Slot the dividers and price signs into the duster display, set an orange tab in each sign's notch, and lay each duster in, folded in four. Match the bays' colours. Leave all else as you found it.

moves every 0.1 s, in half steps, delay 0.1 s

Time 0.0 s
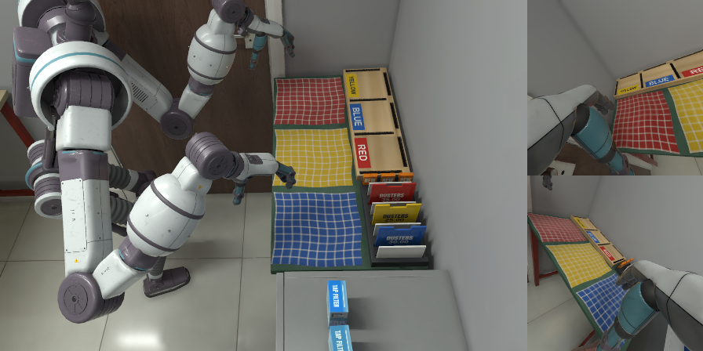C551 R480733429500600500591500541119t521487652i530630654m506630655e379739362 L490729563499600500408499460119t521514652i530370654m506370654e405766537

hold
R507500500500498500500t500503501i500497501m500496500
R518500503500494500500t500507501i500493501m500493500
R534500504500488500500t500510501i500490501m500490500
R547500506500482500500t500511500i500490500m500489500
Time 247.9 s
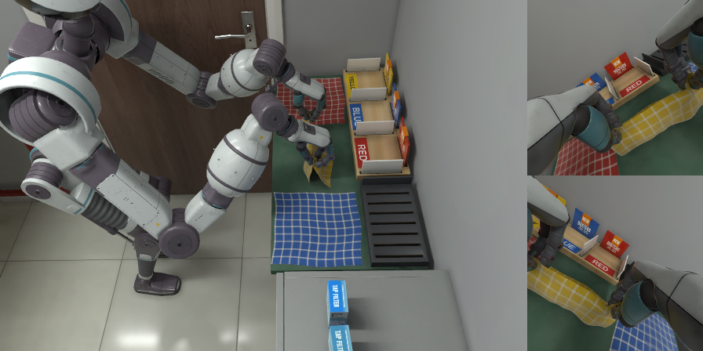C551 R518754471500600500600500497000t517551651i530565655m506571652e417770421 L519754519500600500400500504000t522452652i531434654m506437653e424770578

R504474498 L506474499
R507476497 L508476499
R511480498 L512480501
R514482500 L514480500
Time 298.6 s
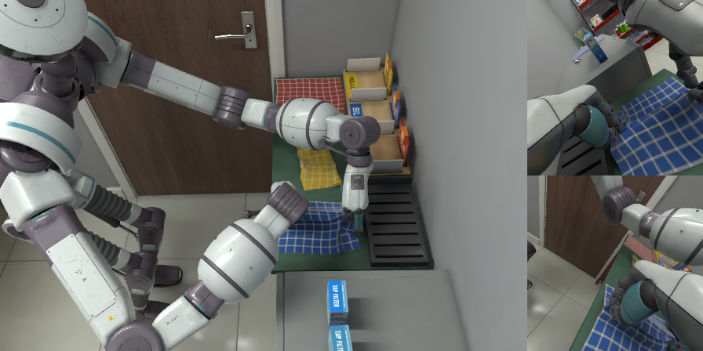C551 R493765428500600500504500600000t520552651i529569655m505573652e416728326 L541765426500600500503500600000t517443650i535440654m506420652e458737514

hold
hold
R500500500
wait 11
R500496500 L502494501
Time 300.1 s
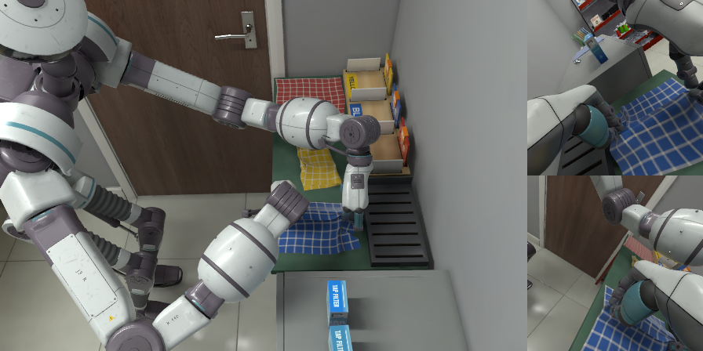C551 R493764428500600500504500600000t520552651i529569655m505573652e417728326 L541764426500600500504500600000t517443650i535440654m506420652e458736514

R500490500 L500490500
R500484500 L500484500
R498480499 L500480500
R498476499 L500474500
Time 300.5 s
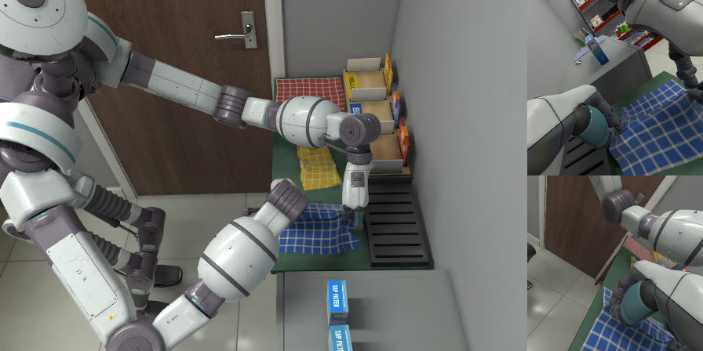C551 R493762428500600500504500600000t520552651i529569655m505573652e417727326 L541762426500600500504500600000t516442650i534440654m506420652e458736514

R500474500499500502500 L500474500
R500472500 L500472500
R500470503 L500470500
R499470502 L499470502
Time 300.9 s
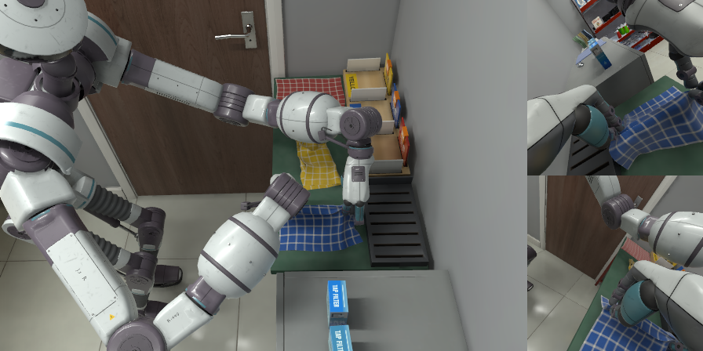C551 R493756428500600500504500600000t520552651i529569655m505573652e418726326 L541756426500600500504500600000t516442650i534440654m506420652e460734514

R498472503 L498472503
R497474505 L498474506
R497474508 L497474508
R497474508 L496474509
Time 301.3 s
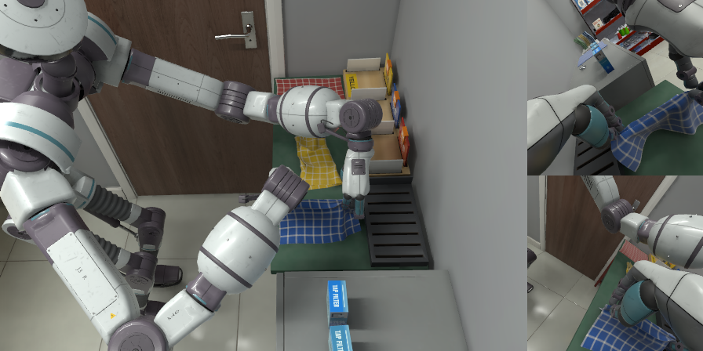C551 R493750429500600500504500600000t520552651i529569655m505573652e420724326 L540750426500600500504500600000t516442650i534440654m506420652e461732515

R496474509 L496474509
R494476513 L495476511
R492478514e510488503 L495478514
R493480517 L493480517e504492522
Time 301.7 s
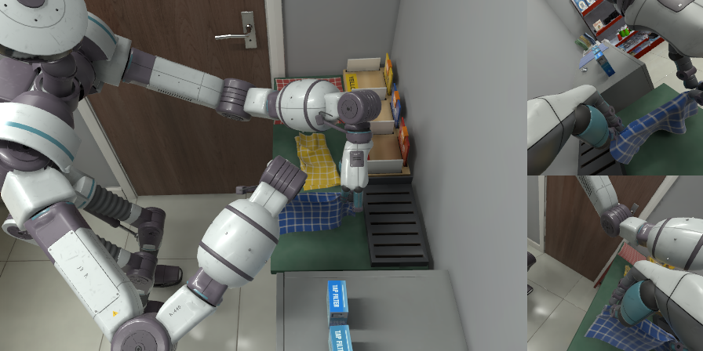C551 R491744432500600500504500600000t520552651i529569655m505573652e422722327 L539744429500600500504500600000t516442650i534440654m506420652e461731516

R492482519 L493482520e505490531
R491486520 L492486521e504490532
R492488521 L491488520500500500500e503492534
R491490523 L492492521e503492534
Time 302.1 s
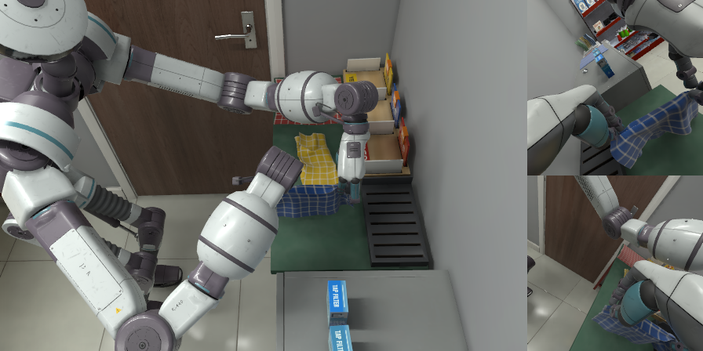C551 R490741436500600500504500600000t520552651i529569655m505573652e425721328 L537740433500600500504500600000t516442649i534440654m506420652e462729522

R490494525 L491496523e500494534
R490494525 L490496525e499492536
R489496526 L490496527e498494538
R489498526 L490498527
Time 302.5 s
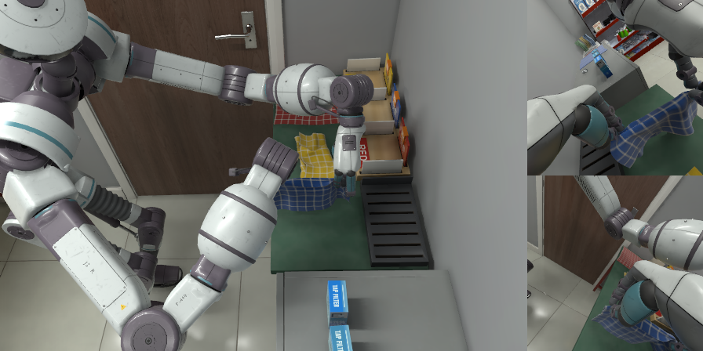C551 R488739441500600500504500600000t520552651i529569655m505573652e427721330 L535739438501600500503500600000t516442649i534440654m506420652e462728530

R489500526 L490500527
R489500526 L489500526
R489500526 L490500527
R490500527 L490500527
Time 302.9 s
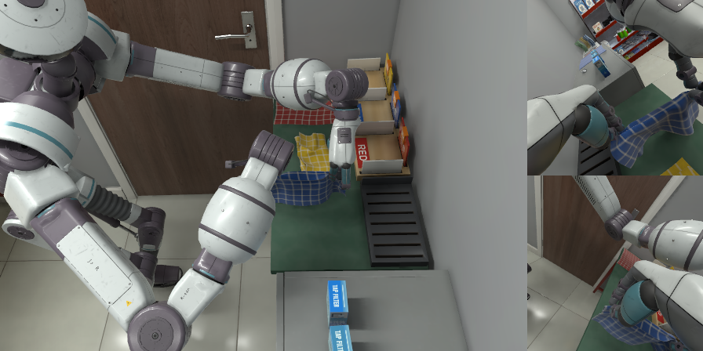C551 R485739447500600500504501600000t520552651i529569655m505573652e429722333 L533739444501600500503500600000t516442649i534440654m506420652e461729536

R490498527 L490500527
R490498525 L490500525
R491500520 L492498521
R494500515 L494500515
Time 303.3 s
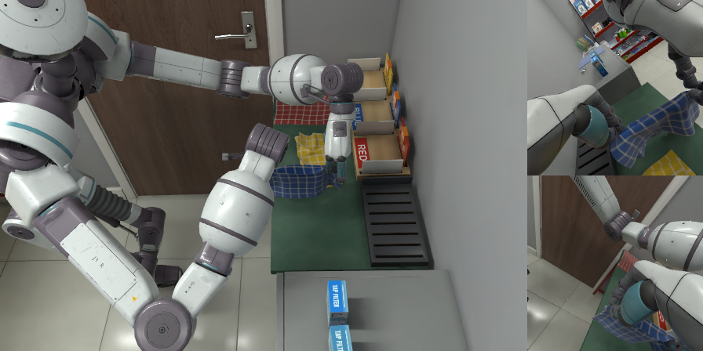C551 R483739452500600499504501600000t520552651i529569655m505573652e432723336 L531739449500600500503500600000t516442649i534440654m506420652e459730541

R495500511 L497500510
hold
R499500502 L499500502
hold
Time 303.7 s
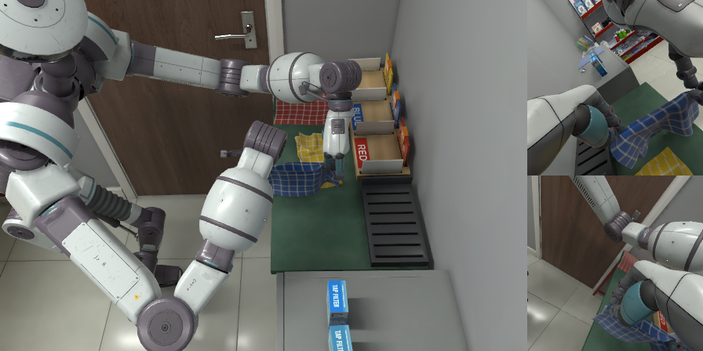C551 R482739454500600500504500600000t520552651i529569655m505573652e433724337 L530739451500600500504500600000t516442649i534440654m506420652e458731543

hold
hold
hold
hold
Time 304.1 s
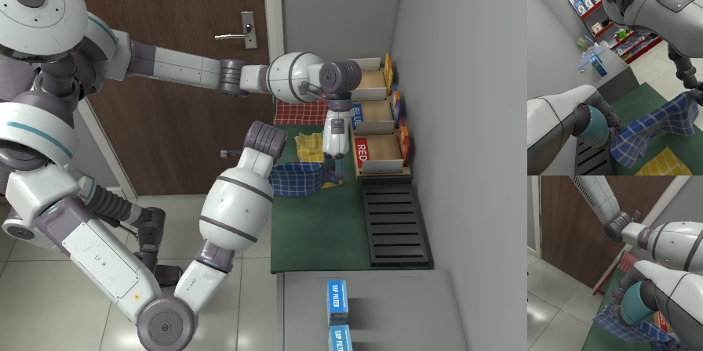C551 R482739454500600500504500600000t520552651i529569655m505573652e433724337 L530739451500600500504500600000t516442649i534440654m506420652e458731543

hold
hold
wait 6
R500502497 L501502496
R499504492 L501506491
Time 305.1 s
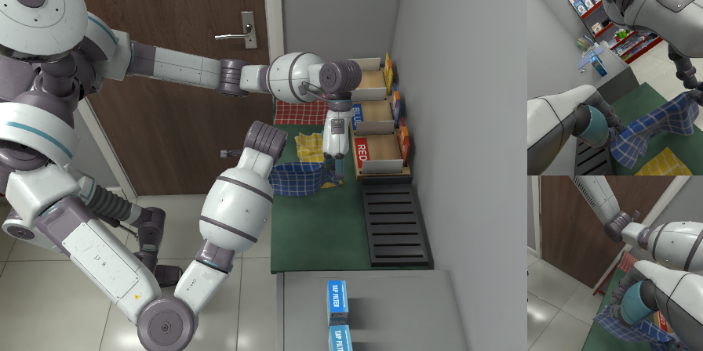C551 R482739454500600500504500600000t520552651i529569655m505573652e433724337 L530739451500600500504500600000t516442649i534440654m506420652e458731543

R499508484 L500508486
R499510480 L498510482
R499512477 L499512477
R499514474 L499516474500502500500
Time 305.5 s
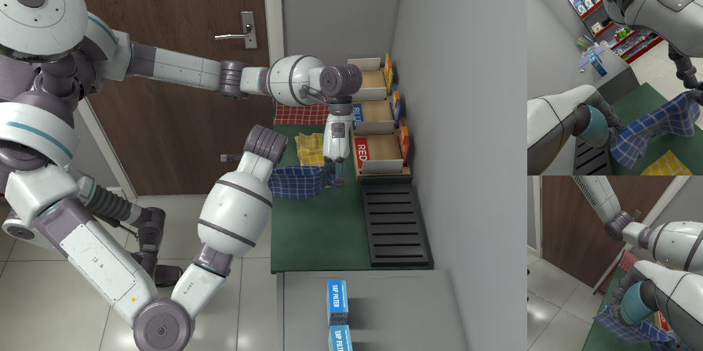C551 R482740451500600500504500600000t520552651i529569655m505573652e430724335 L530740448500600500503500600000t516442649i534440654m506420652e458731541

R500514473 L499516474
R500514473 L500516473
R499516474 L500514473
R499516474 L498514472
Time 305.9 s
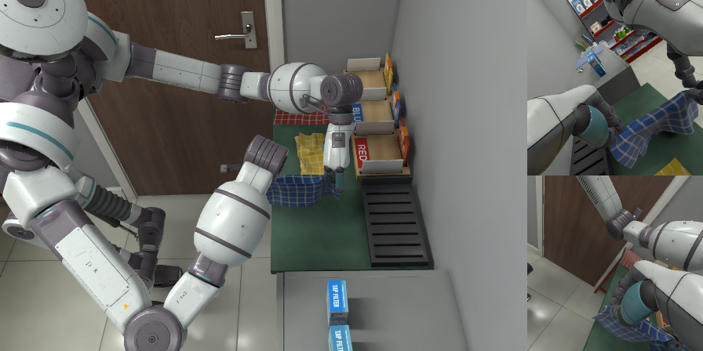C551 R482743446500600500504500600000t520552651i529569655m505573652e426724331 L530744443500600500504500600000t516442649i534441654m506420652e459732537

R499514474 L499514474
R498514472501500498500i500483493 L499514474
R497516473 L499514474
R499516474 L499516474503500500500
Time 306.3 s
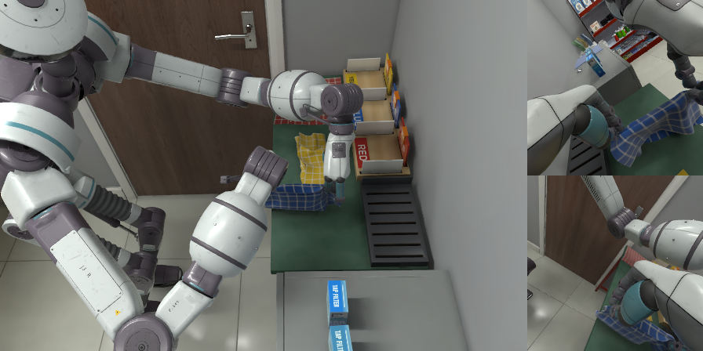C551 R482747440500600500504500600000t520552651i529569655m505573652e421725327 L530747437500600500504500600000t516442649i534441654m506420652e459733533

R500516476502500501500 L500518476
R500520476504500501500 L500518476503500500500
R499522474506500499500e472498478 L500520476503500500500
R499520474506500499500 L499518474506500499500
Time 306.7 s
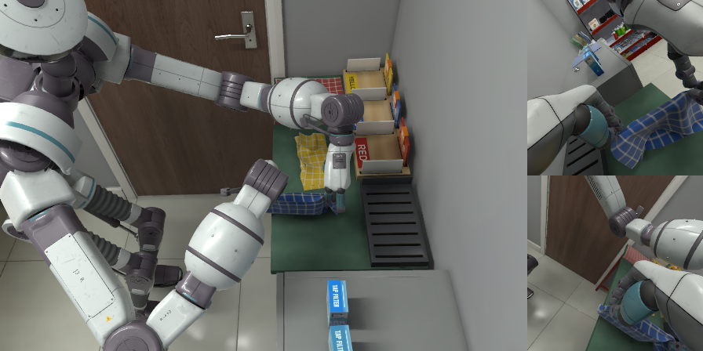C551 R482751435500600502504498600000t520552651i530569655m505573652e416725324 L529751432500600502504498600000t516442649i534441654m506420652e459734529

R497520476504500501500 L497520476506500499500
R500520476504500501500 L499520477506500499500
R499520477504500501500 L499522477506500499500
R499522477506500499500 L500520476506500499500
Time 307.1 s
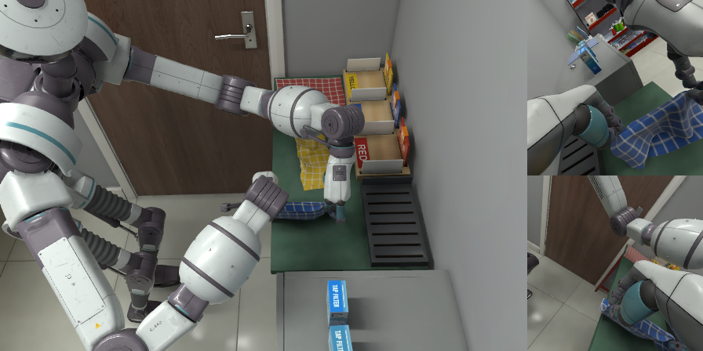C551 R482755430500600506504494600000t520552651i530569655m505573652e411725320 L529755427500600506504494600000t516442649i534441654m506420652e460734525

R499522474506500499500 L500520476506500499500
R499520474506500499500 L497520476506500499500
R499520477506500499500 L497520476506500499500
R499522477507500500500 L499520477506500499500
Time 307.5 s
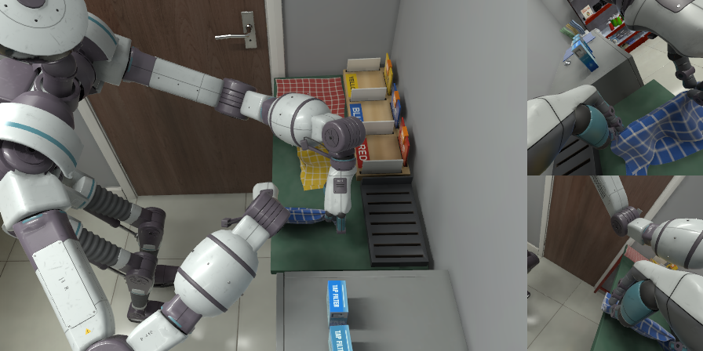C551 R481759425501600510504490599000t520552651i530569655m505573652e405726317 L529760422500599510504490599000t516442649i534441654m506420652e460733520

R499520477507500500500 L500520476506500499500
R499520474507500500500 L500520476506500499500
R499520474506500499500 L500518476506500499500
R499520474506500499500 L500520476508500499500
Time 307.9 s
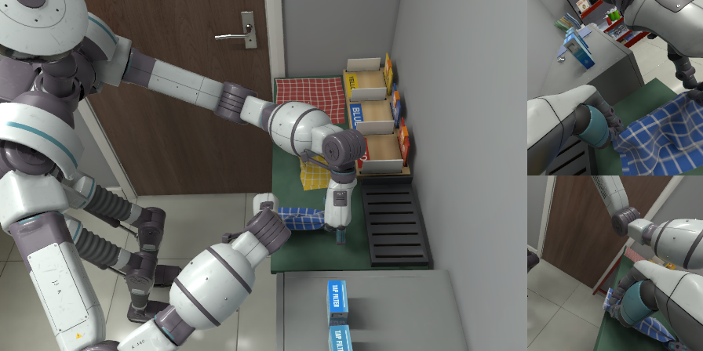C551 R481764420501599515504485599000t520552651i530569655m505573652e399726314 L529764417500599515504485599000t516442649i534441654m506420652e461733514

R499520477507500500500 L497518473508500499500
R499520474507500500500 L499518474508500499500
R499516474507500500500 L499516477506500499500
R499512477507500500500 L499512480506500499500
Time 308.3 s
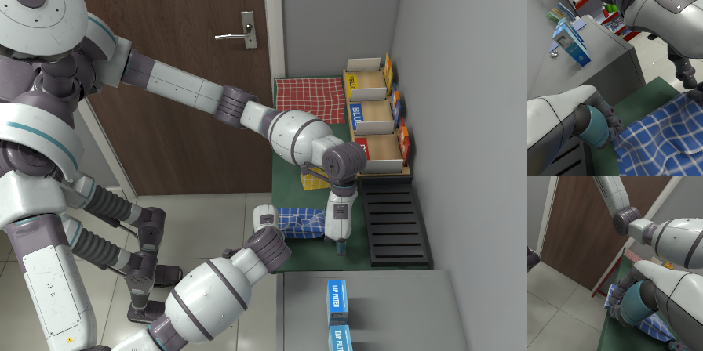C551 R481768415501598520503480598000t520552651i530569655m505573652e394727312 L528768412501598521504479598000t516442649i534441654m506420652e461731508

R500510486 L499510484
R499508492503500500500 L499506487503500500500
L501504496
hold
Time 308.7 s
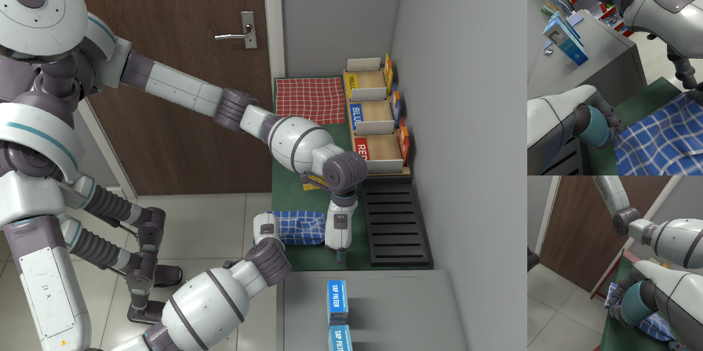C551 R481770411501597524503476597000t520552651i530569655m505573652e391727311 L528770408501597524504476597000t516442649i534441654m506420652e461730504

R500500500
L500500500
hold
R497500498 L497500498
R492500497 L492500497
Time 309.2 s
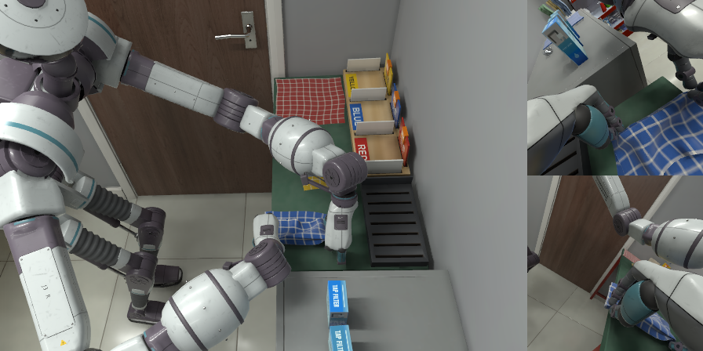C551 R481770411501597524504476597000t520552651i530569655m505573652e391727311 L528771408501597524504476597000t516442649i534441654m506420652e461730504

R491500496 L491500496
R491502496 L491500496
R491502496 L491502496e500498503
R491502496 L491502496
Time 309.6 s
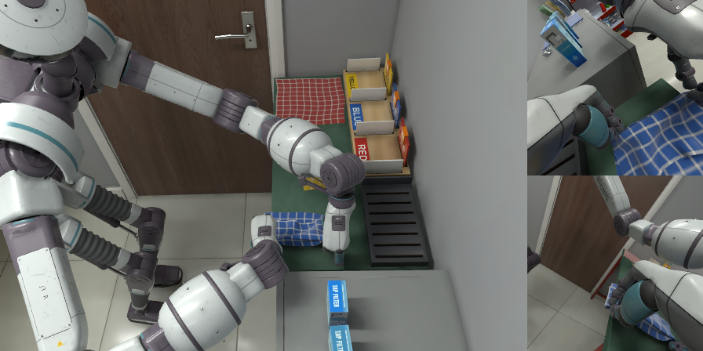C551 R479770410501597524504476597000t520552651i530569655m505573652e389727310 L527770407501597524504476597000t516442649i534441654m506420652e461731504

R491502496 L492500497
R491502496 L491502496
hold
L498500499
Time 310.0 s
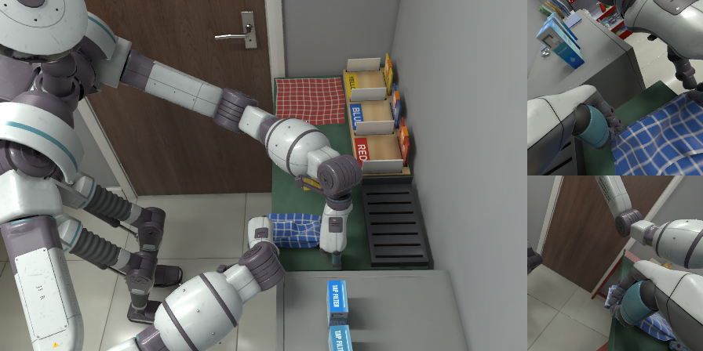C551 R477771409501597524504476597000t520552651i530569655m505573652e387726309 L525771407501597524504476597000t516442649i534441654m506420652e461731504

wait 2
Lm500502500
Rt503511496i499489496m501500500 Lt507494498i495508497m500500501
Rt502494500i500503499m500507501 Lt506511502i496492500m500497501
Rt501481502i500515500m500512502 Lt506525504i498477501m500494502
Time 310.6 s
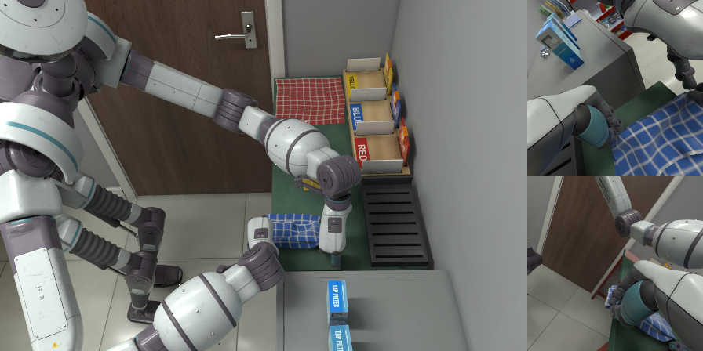C551 R477771409501597524504476597000t520552651i530569655m506573653e387725309 L524771406501597524504476597000t515442649i532440654m506420653e461731504

Rt501478502i500517500m500512502 Lt507529504i499476501
Rt500482502 Lt506525503i498476500
Rt500492501 Lt501510500i499490499
Rt500498500 Lt500501500i500497500
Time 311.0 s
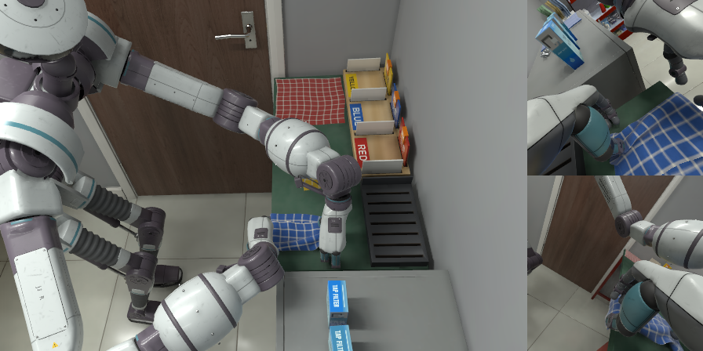C551 R477771409501597524504476597035t521530653i530586655m506586655e387725309 L524771406501597524504476597037t522471653i530414655m506414655e461731504

hold
Li500502500
Li500501500
L498500499
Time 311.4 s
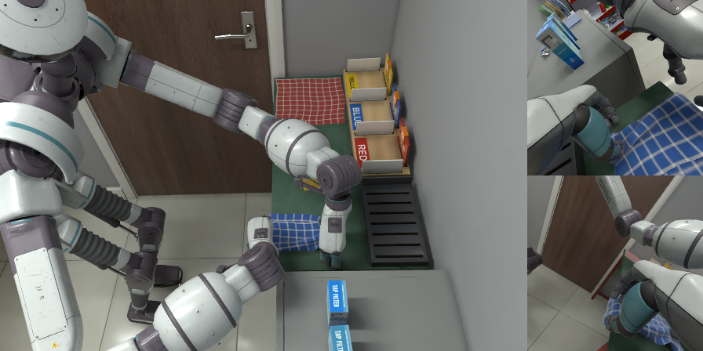C551 R477771409501597524504476597036t521530653i530586655m506586655e387725309 L524771406501597524504476597036t522470653i530414655m506414655e461731504

R500498497 L500500497
hold
hold
hold
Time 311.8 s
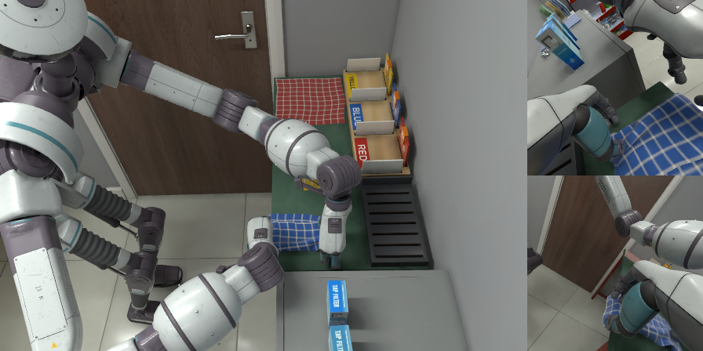C551 R477771409501597524504476597036t521530653i530586655m506586655e387725309 L524771406501597524504476597036t522470653i530414655m506414655e461731504

R501500498 L501500498
R500500497 L500500497
hold
hold
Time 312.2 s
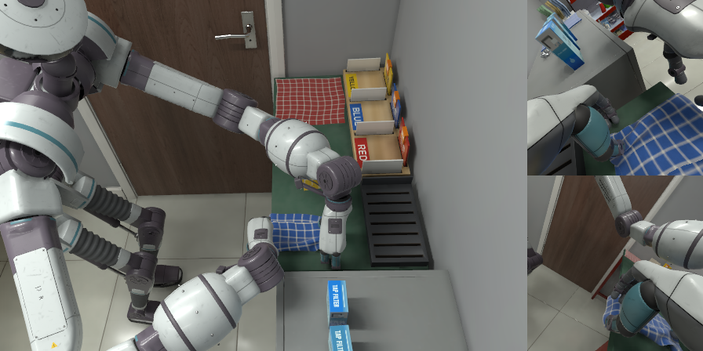C551 R477771408501597524504476597036t521530653i530586655m506586655e387725309 L524771406501597524504476597036t522470653i530414655m506414655e461731504

hold
hold
R501496498 L501496498
R501492496 L500492497
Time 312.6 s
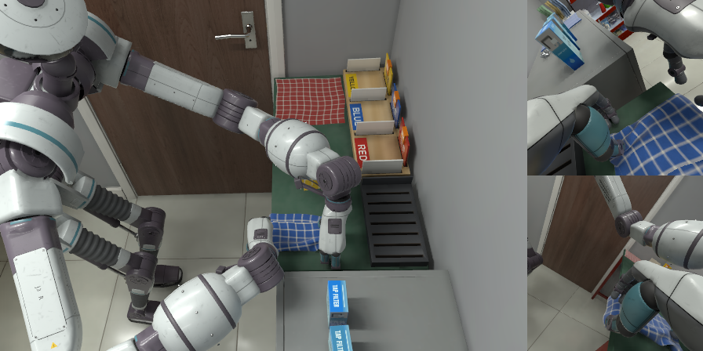C551 R477771408501597524504476597036t521530653i530586655m506586655e387725308 L524771406501597524504476597036t522470653i530414655m506414655e461731504

R499488494 L499486494500498500500
R499484494 L499484494
R500480500496502502500 L500480500497500500500
R501480506492502501500 L501478506493500500500
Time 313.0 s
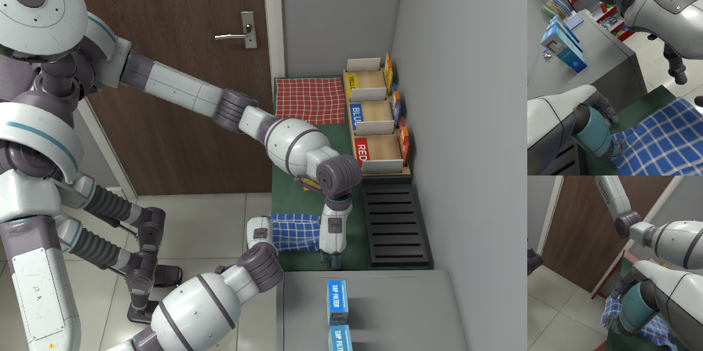C551 R477767407501597524504476597036t521530653i530586655m506586655e386724308 L524768405501597524503476597036t522470653i530414655m506414655e461730503

R501478508492500501500e518486498 L501478508492500501500
R501478508492500501500 L501478508492500501500
R503478507490500500500 L500476507490500500500
R502478511490500500500 L500476510490500500500
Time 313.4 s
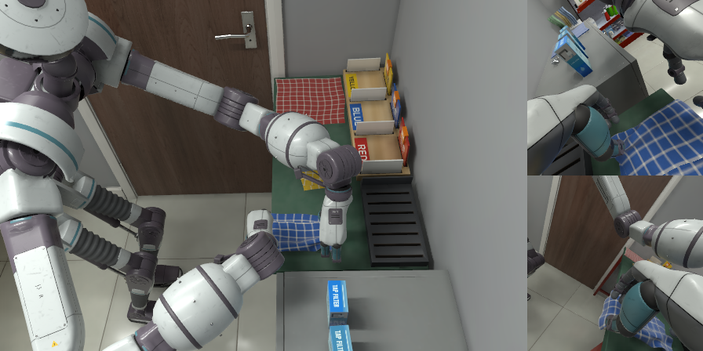C551 R477763409500599517505483598036t521530653i530586655m506586655e390721307 L524763406501598518503482598036t522470653i530414655m506414655e461730506

R502478511490500500500 L501482513490500500500
R502482511493500500500 L501486513492500501500
R501488508494500501500 L501488508493500503500
R501492506494500501500 L499490504494500501500
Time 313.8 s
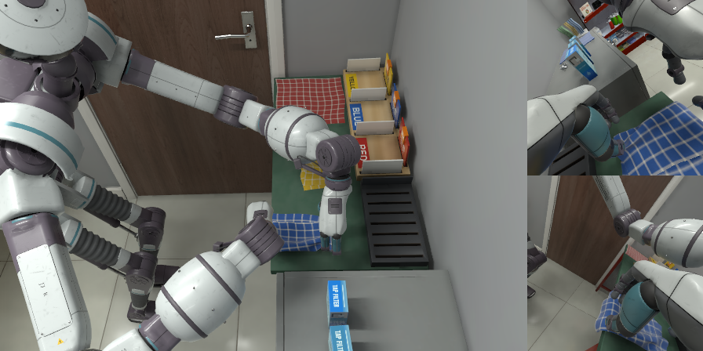C551 R478759411500599511505489599036t521530653i530586655m506586655e394720309 L524759408500599511503489599036t522470653i530414655m506414655e461732510

R500496503 L499496502
hold
hold
hold
R503502502 L500502503
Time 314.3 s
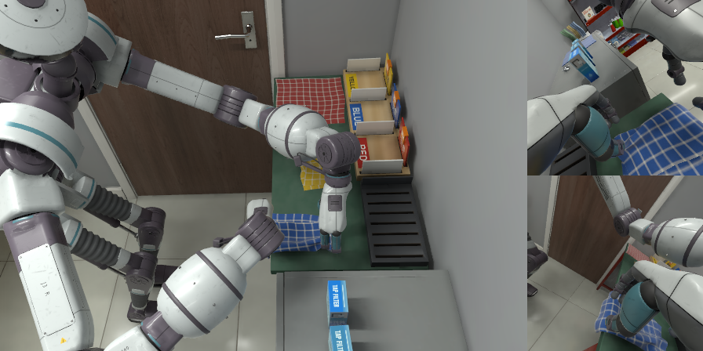C551 R478758411500600509505491600036t521530653i530586655m506586655e396720309 L524758408500600509503491600036t522470653i530414655m506414655e460733511

R505504506 L500504507498500499500
R510506510497498500500 L496508512497500500500
R515508513496498499500 L496512517497500500500
R520512517496500499500 L494514518496500499500
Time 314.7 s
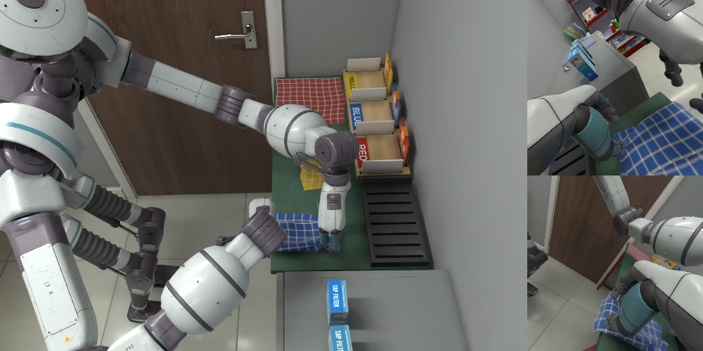C551 R479759412500600508504492600036t521530653i530586655m506586655e397721310 L524759410500600508503492600036t522470653i530414655m506414655e460734513

R522514518496500499500 L493514520494500501500
R522514518496500499500 L493514520494500501500
R522514518496500499500 L493518520494500501500
R518516516494500501500 L494520518
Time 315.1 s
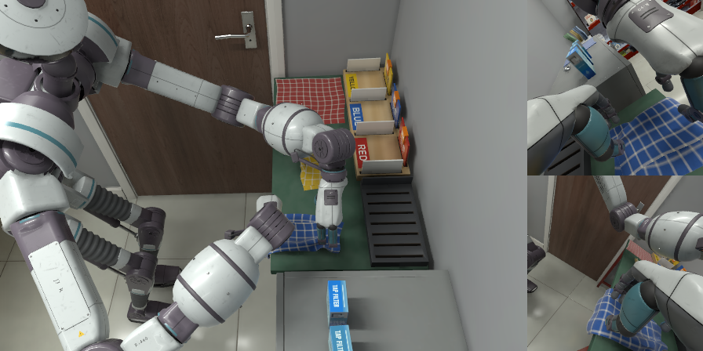C551 R484762416500600505504495600036t521530653i530586655m506586655e403724315 L523762414500600504503496600036t522470653i530414655m506414655e457738518

R517516514496500499500 L496518517497500500500
R515518513496500499500 L495520514496500499500
R514522512 L495520511
R512522511498500499500 L496520509
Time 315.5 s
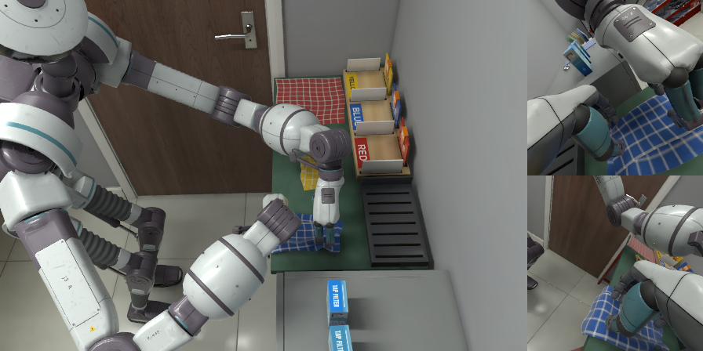C551 R488766419500600501504499600036t521530653i530586655m506586655e407726319 L521767417500600501503499600036t522470653i530414655m506414655e454742522

R510524507 L496522509499500502500
R507524505498500499500 L498522506
R504522505 L499518504
R502516504 L499514502
